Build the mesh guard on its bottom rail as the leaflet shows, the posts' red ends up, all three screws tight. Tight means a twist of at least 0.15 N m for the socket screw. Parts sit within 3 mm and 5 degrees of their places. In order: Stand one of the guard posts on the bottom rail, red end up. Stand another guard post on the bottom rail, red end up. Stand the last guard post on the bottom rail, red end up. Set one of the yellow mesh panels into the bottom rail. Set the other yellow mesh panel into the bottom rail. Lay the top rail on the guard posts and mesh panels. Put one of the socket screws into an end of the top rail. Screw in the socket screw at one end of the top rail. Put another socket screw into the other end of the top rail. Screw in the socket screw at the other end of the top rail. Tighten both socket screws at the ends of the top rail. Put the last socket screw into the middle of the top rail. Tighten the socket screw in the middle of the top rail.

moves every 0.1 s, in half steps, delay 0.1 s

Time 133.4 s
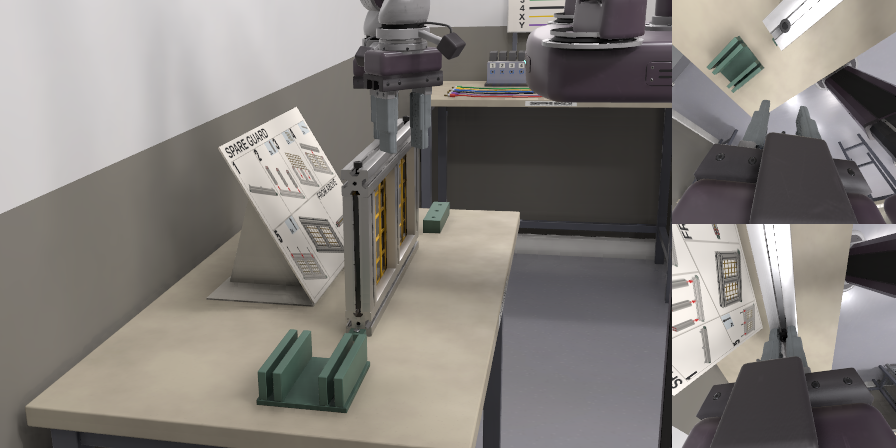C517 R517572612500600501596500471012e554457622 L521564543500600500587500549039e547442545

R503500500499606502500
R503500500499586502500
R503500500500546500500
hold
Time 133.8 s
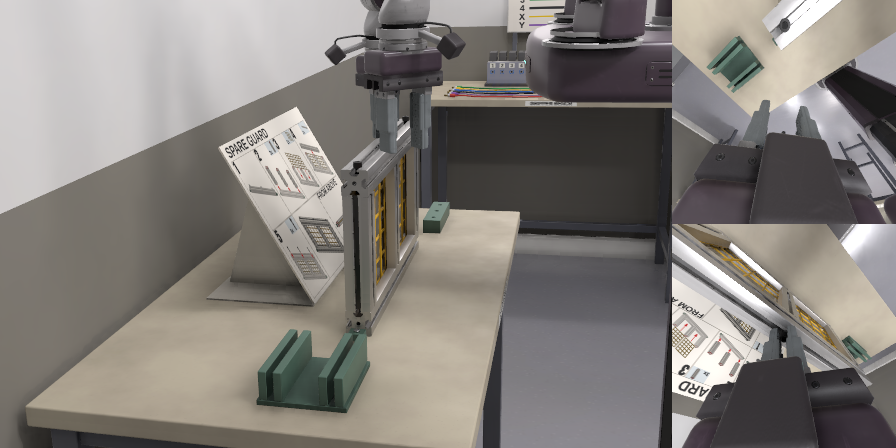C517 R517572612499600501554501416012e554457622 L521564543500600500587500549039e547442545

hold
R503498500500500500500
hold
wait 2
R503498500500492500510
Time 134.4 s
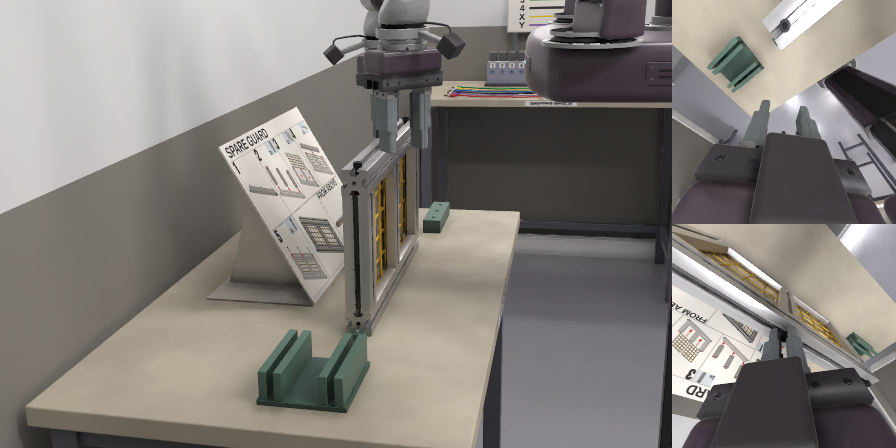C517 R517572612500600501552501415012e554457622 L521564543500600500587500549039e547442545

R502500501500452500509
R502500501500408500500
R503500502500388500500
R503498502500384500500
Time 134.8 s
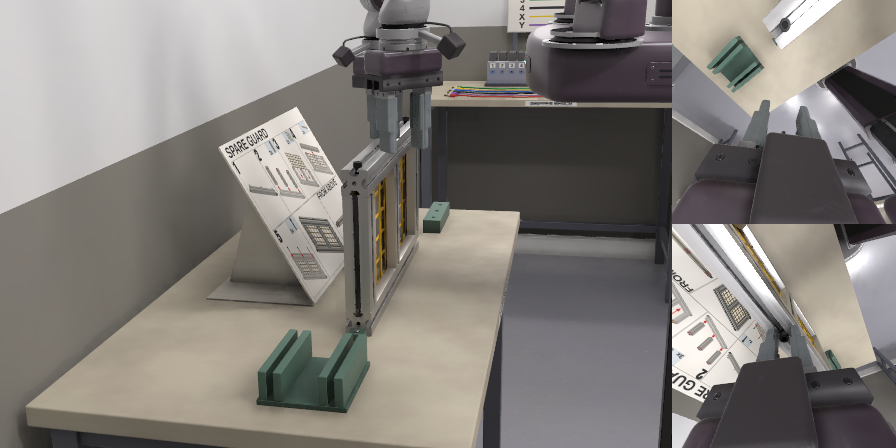C517 R517572612500600501585501448021e554457622 L521564543500600500587500549039e547442545

R502498501500384500500
R502498501500384500500
R503498500500382500500
R503498500500382500500
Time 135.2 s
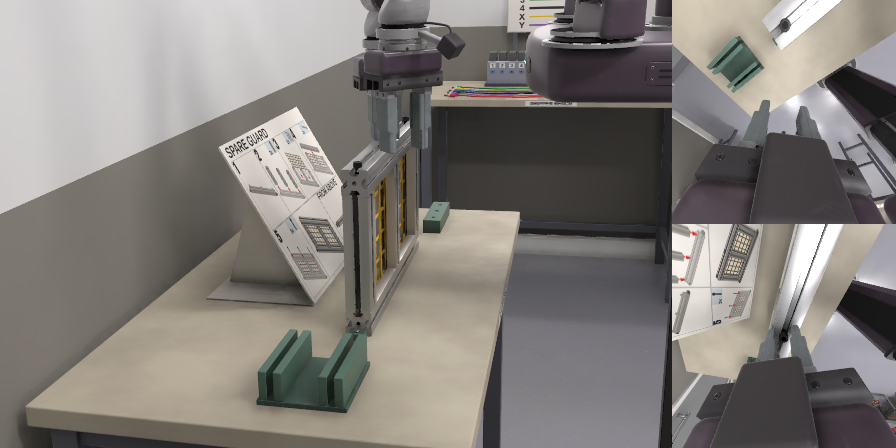C517 R517572612499600501594500533021e554457622 L521564543500600500587500549039e547442545

R502498501500382500500
R503498502501382498500
R503500502501384498500
R502500501500384500500
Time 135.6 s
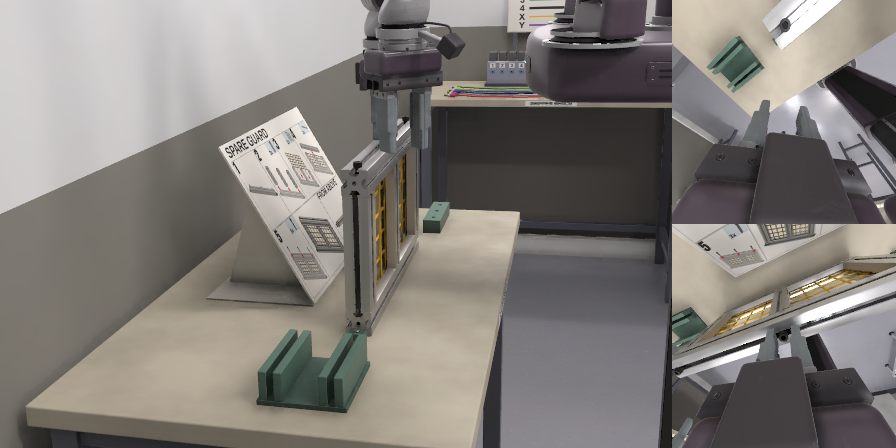C517 R517572612500600501533499594021e554457622 L521564543500600500587500549039e547442545

R502498501500382500500
R504498501500384500500
R504498501500384500500
R502498501501382498500
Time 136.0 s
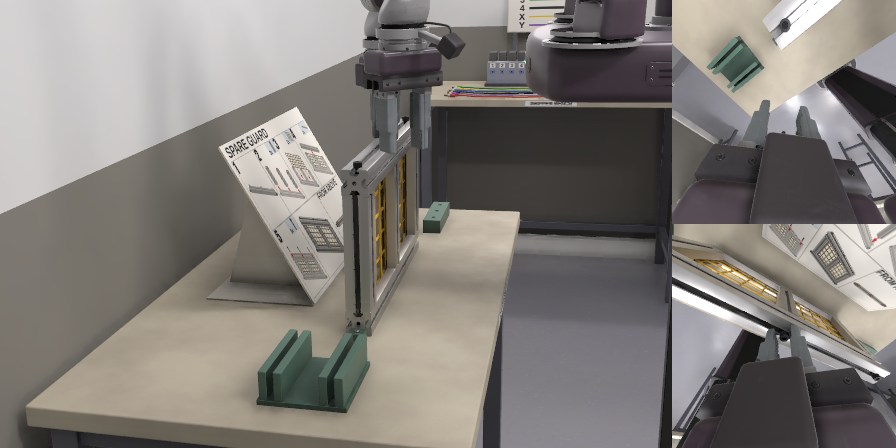C517 R517572612499600500447499585021e554457622 L521564543500600500587500549039e547442545

R502498501503382500500
R502498501500382500500
R504498501500382500500
R504498501500382500500
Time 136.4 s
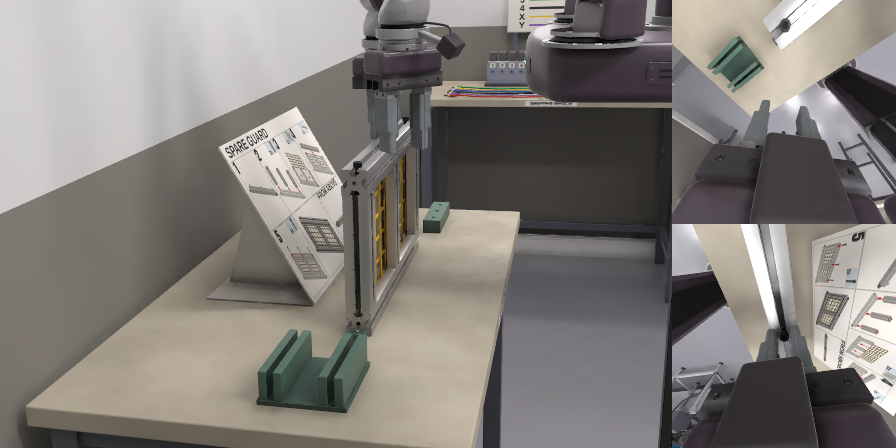C517 R517572612500600501401500512021e554457622 L521564543500600500587500549039e547442545

R504498501500382500500
R503500502500382500500
R502500501500382500500
R502498501500382500500
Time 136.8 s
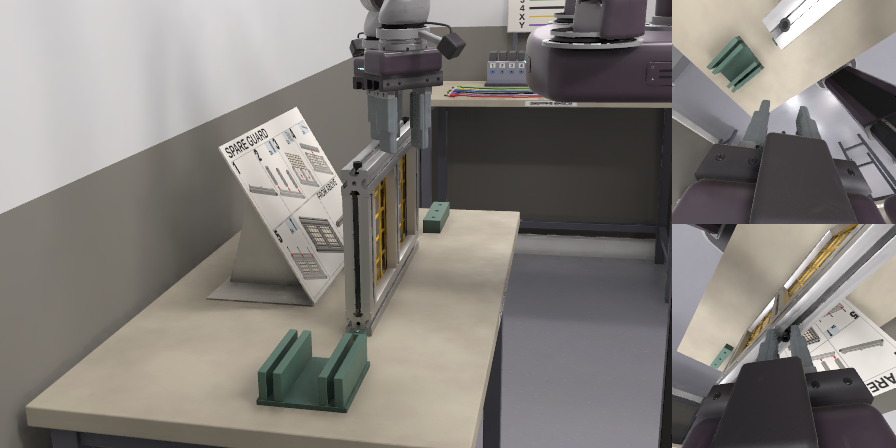C517 R517572612500600501429500430021e554456622 L521564543500600500587500549039e547442545

R502498501500388500500
R503498502500398500500
R504498501499436502500
hold
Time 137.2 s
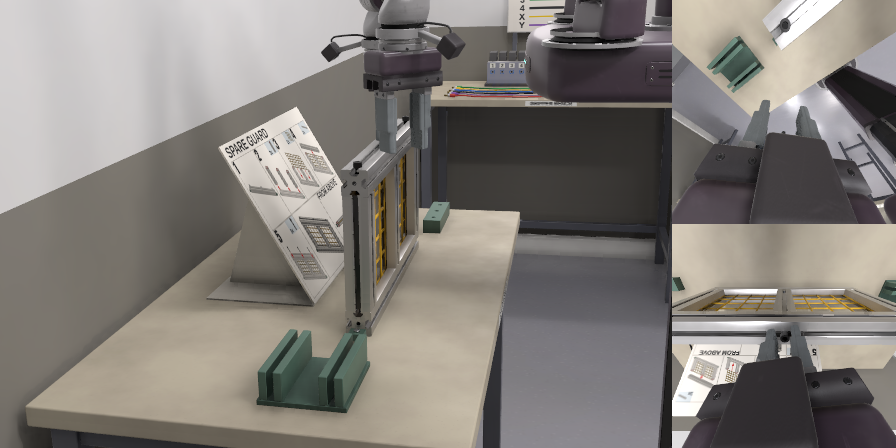C517 R517572612500600501500501400021e554457622 L521564543500600500587500549039e547442545

R502498501500498500500
hold
hold
R504500501500548500479
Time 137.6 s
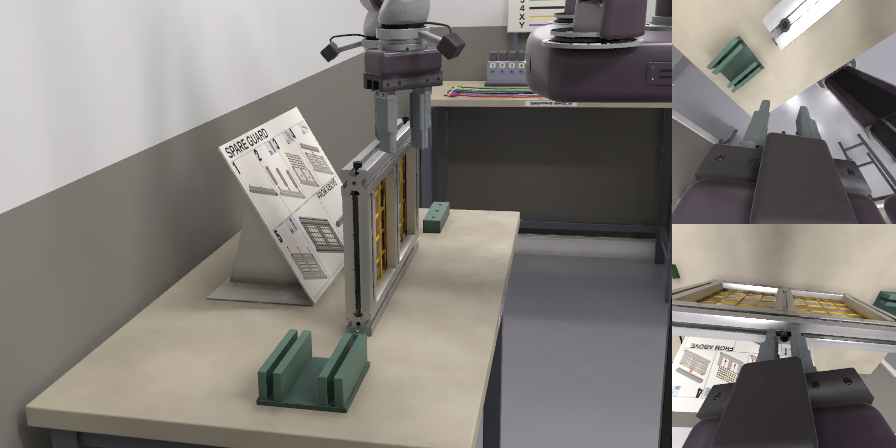C517 R517572612500600501504501400021e554456622 L521564543500600500587500549039e547442545

R504500501500594500500
R503498502499612502500
R503498502499616502500
R503498502500618500500
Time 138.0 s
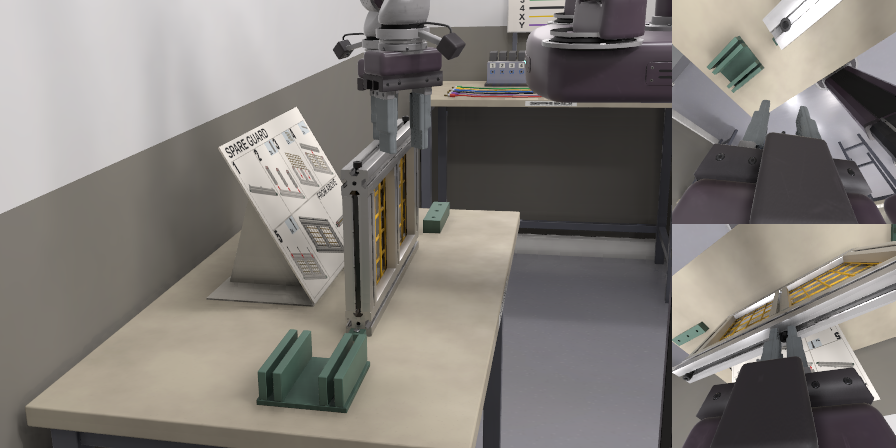C517 R517572612499600500440500420012e554456622 L521564543500600500587500549039e547442545

R503498502500618500500
R503498502500618500500
R503498502500616500500
R503498502500618500500
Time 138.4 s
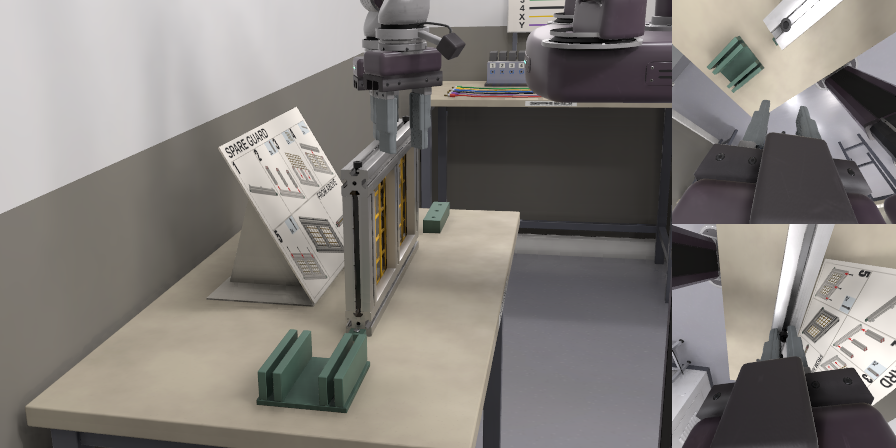C517 R517572612499600501400499497012e554456622 L521564543500600500587500549039e547442545

R503498502500618500500
R503498502500618500500
R503498502500618500500
R503498502499616502500
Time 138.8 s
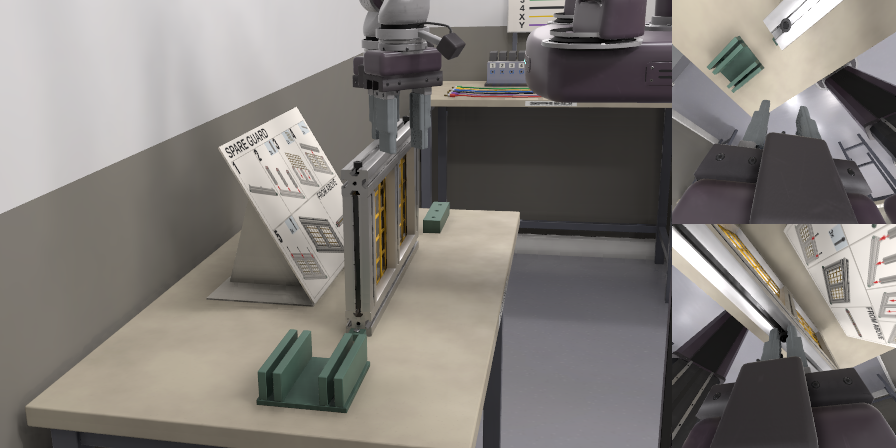C517 R517572612500600501435499576012e554457622 L521564543500600500587500549039e547442545

R503498502499618502500
R506498502500618500500
R504498501500618500500
R503498502500618500500
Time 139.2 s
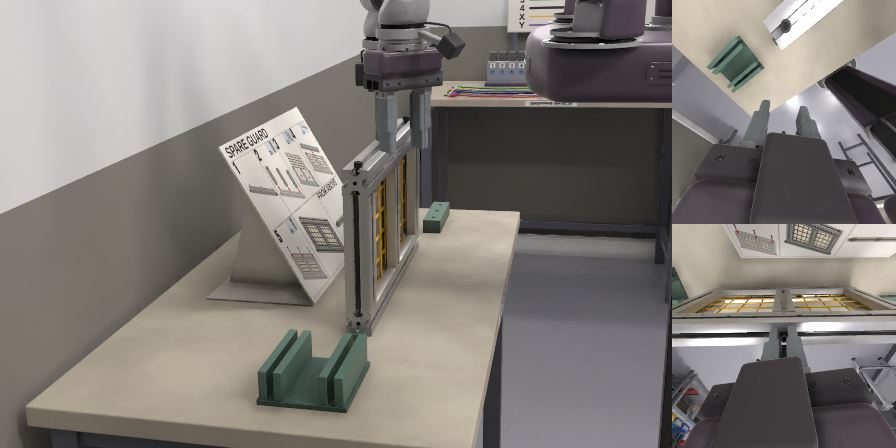C517 R517572612499600501519499598012e554457622 L521564543500600500587500549039e547442545

R503498502500616500500
R504498501499618502500
R504498501499618502500
R504498501500618500500
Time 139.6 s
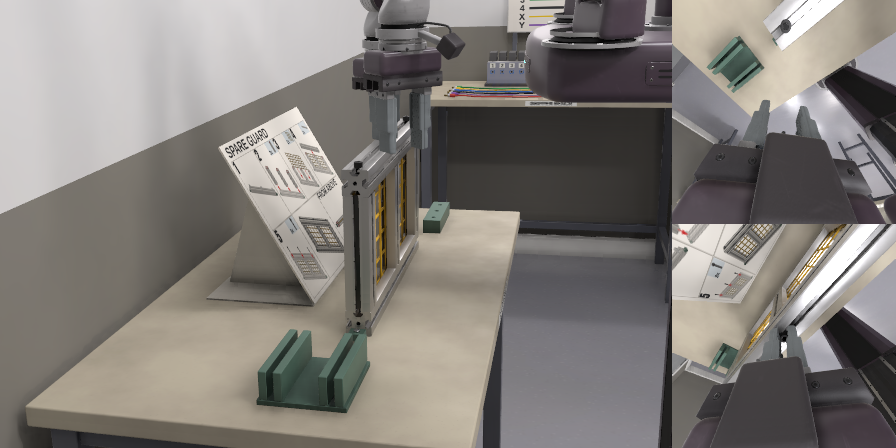C517 R517572612499600501588500547012e554457622 L521564543500600500587500549039e547442545

R502498501500618500500
R502498501499618502500
R503498500499616502500
R503498500500614500500
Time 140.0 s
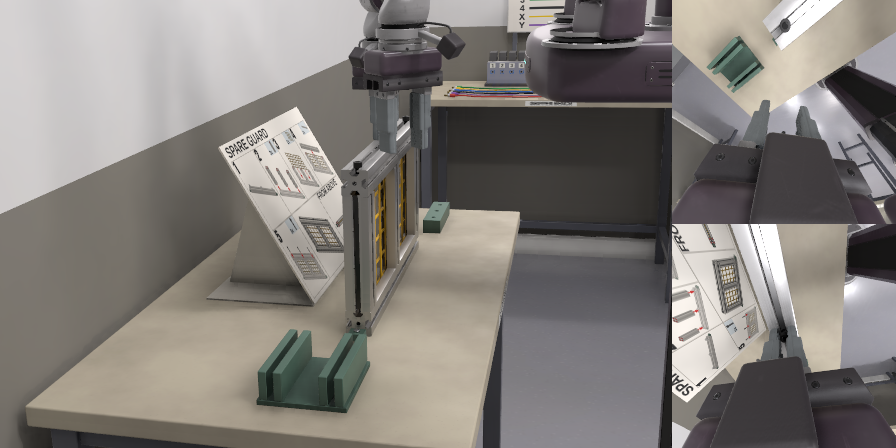C517 R517573612500600500592500460012e554457622 L521564543500600500587500549039e547442545

R503498500500604500500
R503498500500564503500
R504498501502520501500
R503498502500502500500
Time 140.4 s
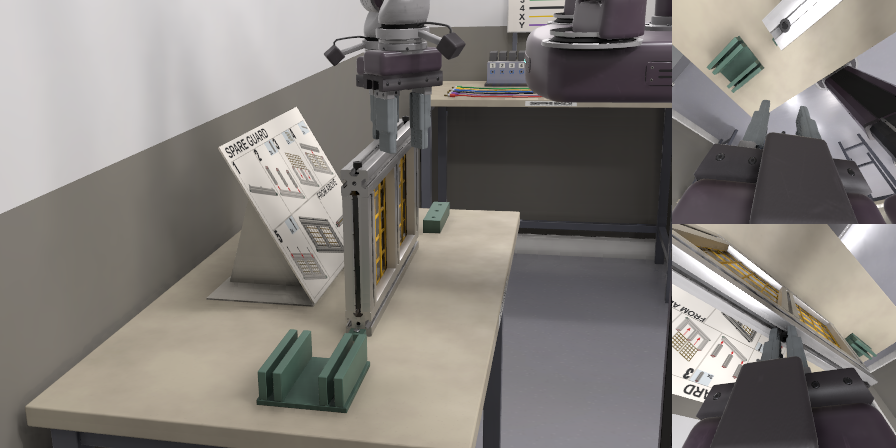C517 R517573612499600501553501415012e554457622 L521564543500600500587500549039e547442545

hold
R504498501500500500500
hold
hold
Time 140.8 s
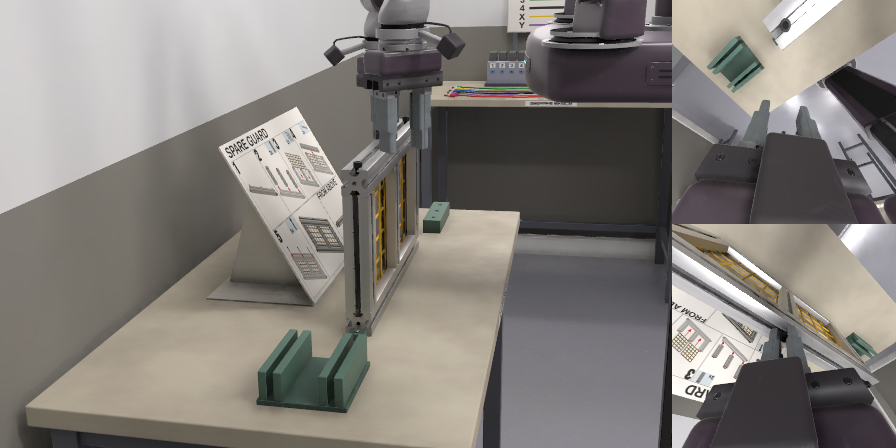C517 R517573612499600501553501415012e554457622 L521564543500600500587500549039e547442545

hold
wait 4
R504496501500452500510
R504496501500406500509
R503498502500388500500
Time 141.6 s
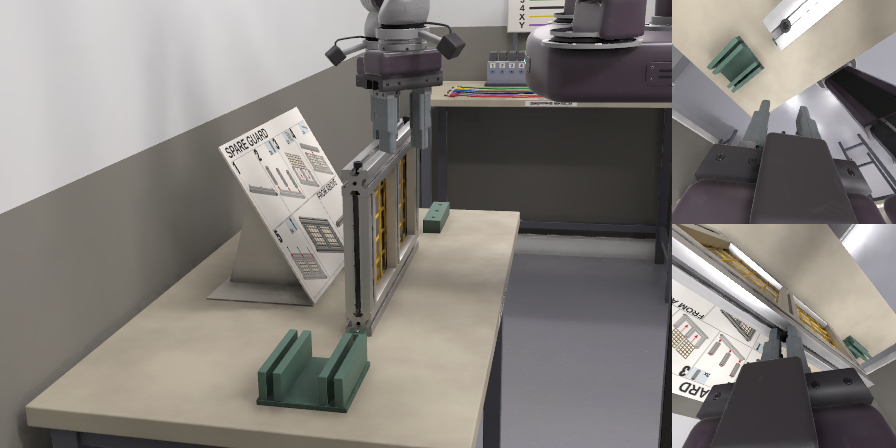C517 R517572612499600501565501424016e554457622 L521564543500600500587500549039e547442545

R503498502501382498500
R502498501501382498500
R502498501500382500500
R502500501500382500500
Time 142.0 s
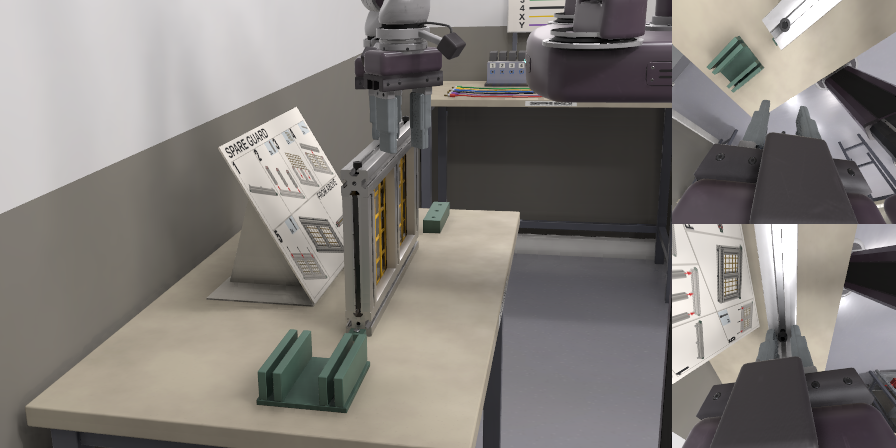C517 R518572612500600501600500500021e554456622 L521564543500600500587500549039e547442545

R504498501500384500500
R504498501500384500500
R502498501501382498500
R502498501501382498500
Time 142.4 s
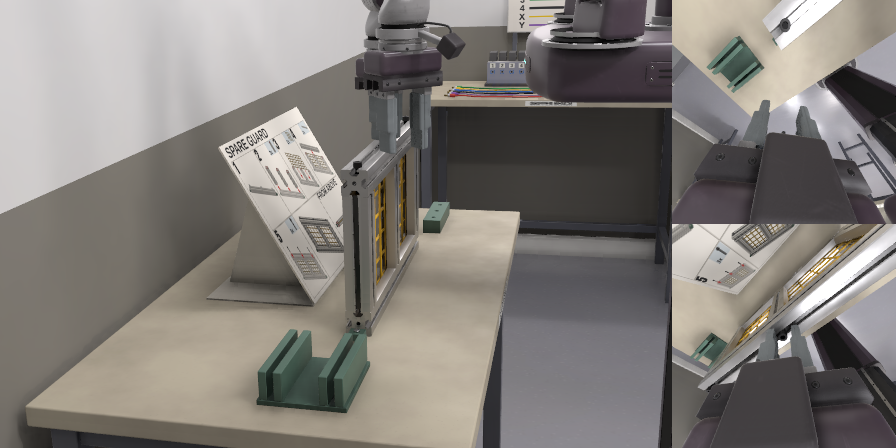C517 R518572612499600501563500578021e554456622 L521564543500600500587500549039e547442545

R502498501500382500500
R503498502500382500500
R503498502500382500500
R503498500500384500500
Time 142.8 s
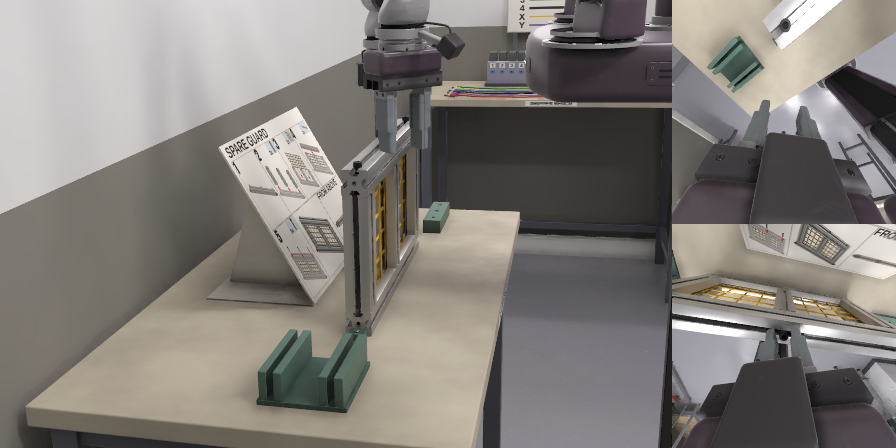C517 R517572612499600501478499597021e554456622 L521564543500600500587500549039e547442545

R503498500500382500500
R502498501502382501500
R502498501502382501500
R504498501501384498500
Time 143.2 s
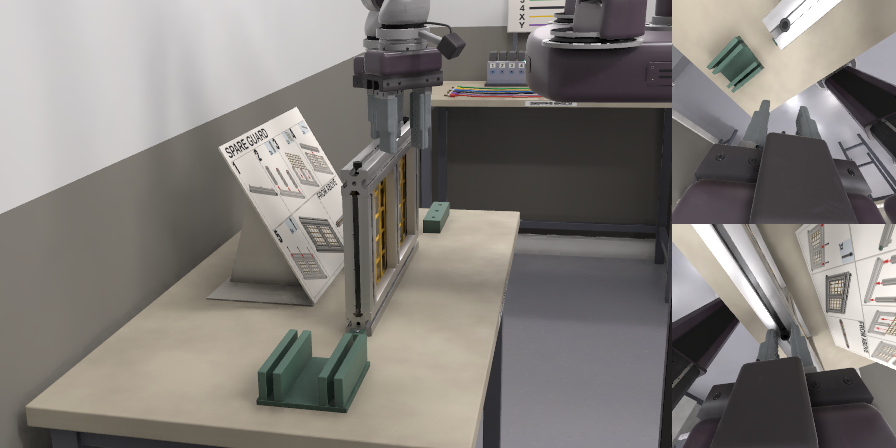C517 R517572612499600500410499544021e554456622 L521564543500600500587500549039e547442545

R503498502501384498500
R502498501500384500500
R502498501500382500500
R504500501500382500500
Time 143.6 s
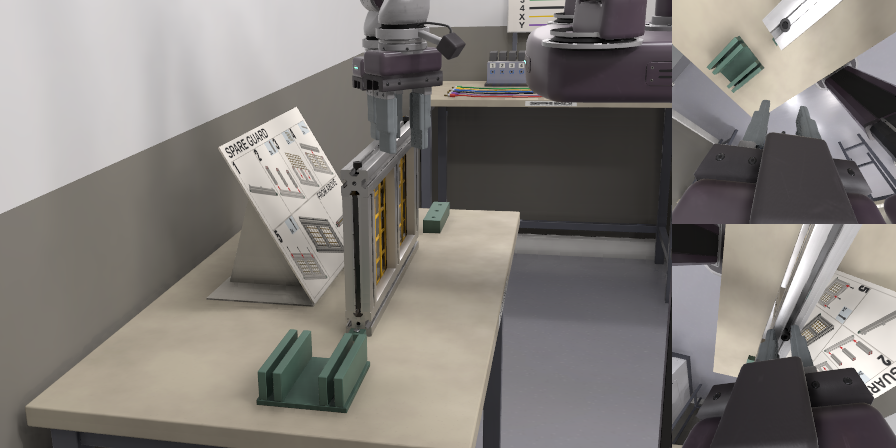C517 R517572612500600501409500458021e553456622 L521564543500600500587500549039e547442545

R504500501499382502500
R502498501499386502500
R502496501500398500500
R503498502500438500500
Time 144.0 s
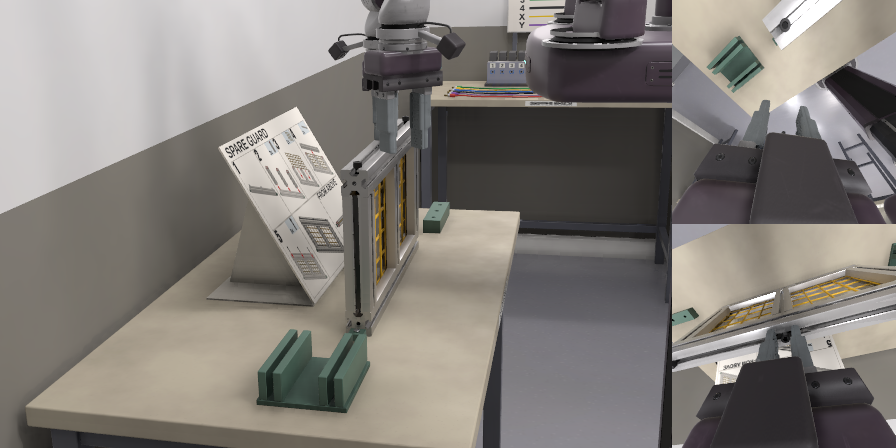C517 R517572612499600500476500403021e554456622 L521564543500600500587500549039e547442545

R503500502500478500500
hold
hold
R501498498500548500479
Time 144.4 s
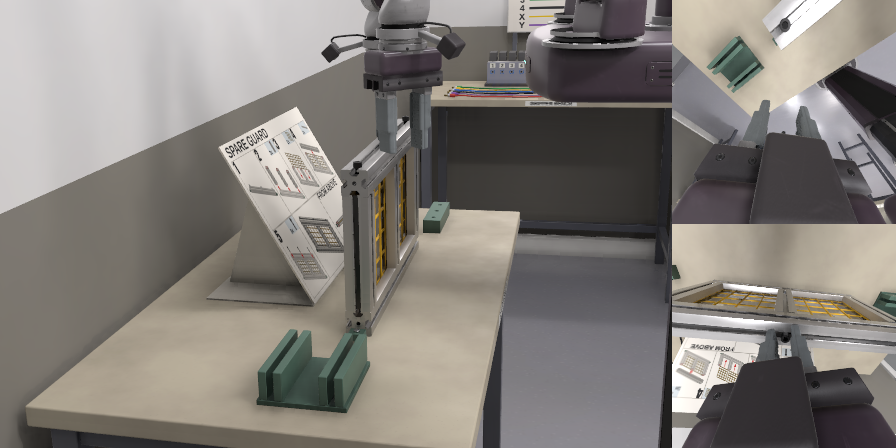C517 R518572612500600501504501400021e553456622 L521564543500600500587500549039e547442545

R500498500500596500500
R500498500499614502500
R502498501500616503500
R502498501500618500500
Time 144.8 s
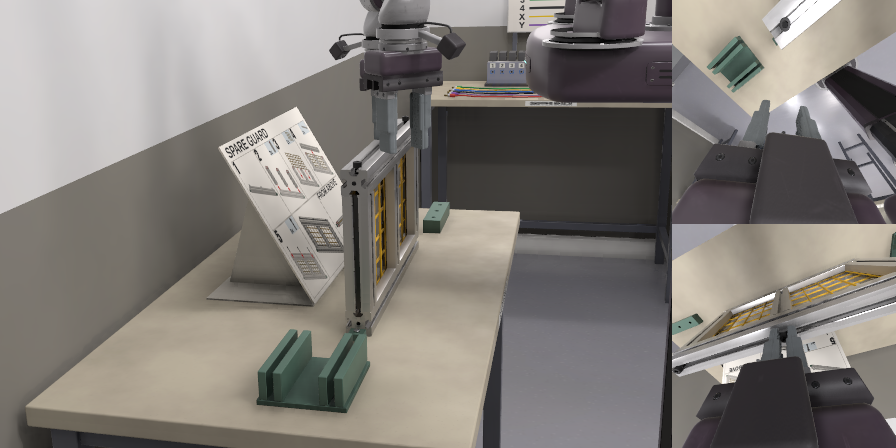C517 R517572612500600500449500414012e553456622 L521564543500600500587500549039e547442545

R503498502500618500500
R502498504500618500500
R503498502500618500500
R503498502500618500500
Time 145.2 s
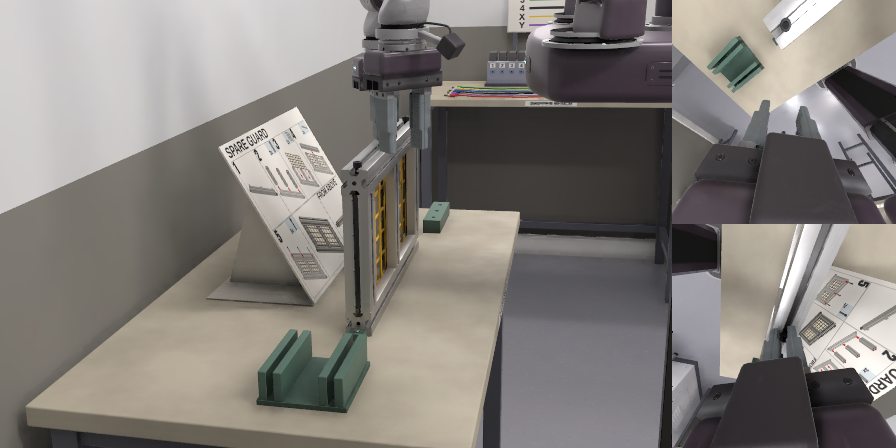C517 R517572611500600500401500486012e553456622 L521564543500600500587500549039e547442545

R505498504500616500500
R505498504500618500500
R505498504500618500500
R505498504500616500500
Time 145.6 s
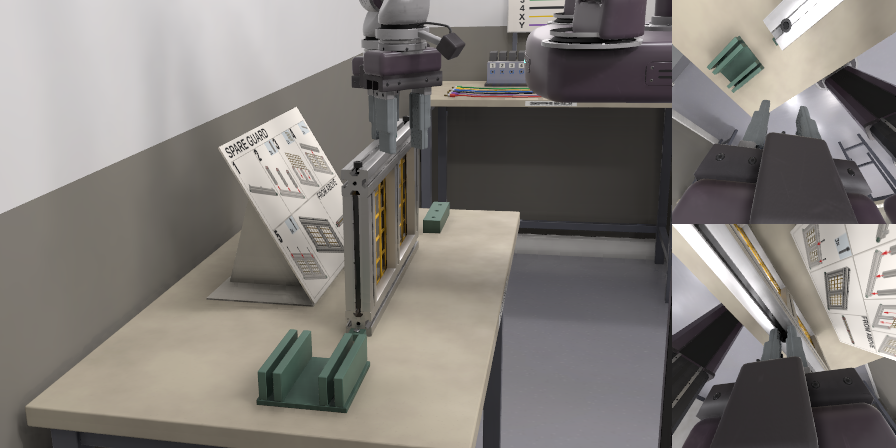C517 R517572612500600500427499569012e553456622 L521564543500600500587500549039e547442545

R506498502500618500500
R504498501500618500500
R503498502500618500500
R503498502500618500500
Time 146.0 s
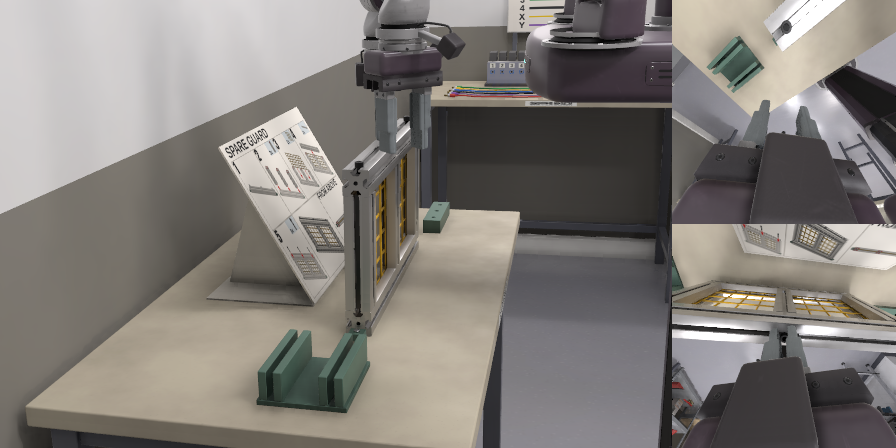C517 R517572612500600501508499600012e553456622 L521564543500600500587500549039e547442545

R504498501500616500500
R503498500499616502500
R503498500499618502500
R503498500500618500500
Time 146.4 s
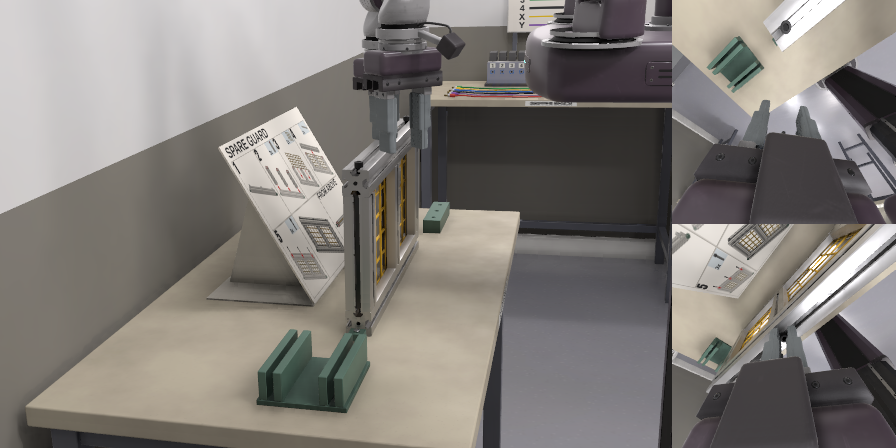C517 R517572612500600501583500556012e553456622 L521564543500600500587500549039e547442545

R501498498500618500500
R501498498499618502500
R501496498500616503500
R502496497499614502500
